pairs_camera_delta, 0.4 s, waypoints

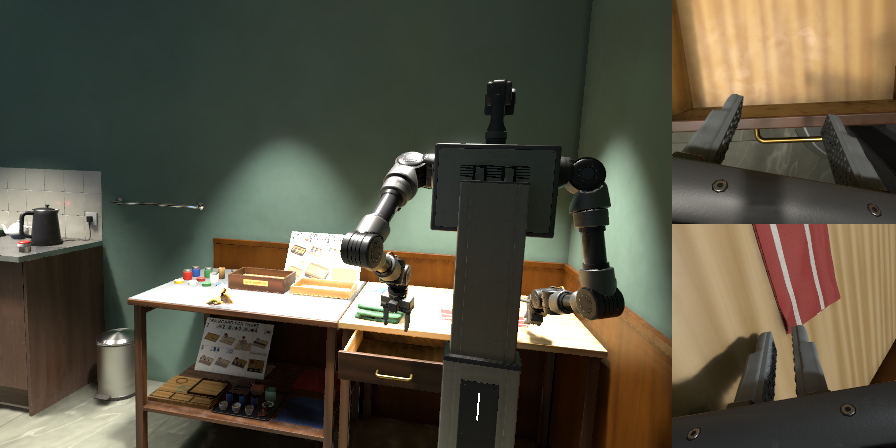R 770 384 1875, 4 54 84, 19 -83 52, 15. L 217 363 1675, 1 93 37, 87 18 -46, 67. Base. Camera 1423, 3 -99 -12

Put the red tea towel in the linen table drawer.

R: position x=+0 y=+0 z=+0 | L: position x=+2 y=-7 z=+11 rotation rx=-3.0 ry=-5.6 rz=-2.7 | base forward=+0 left=+0 turn_left=+0.0
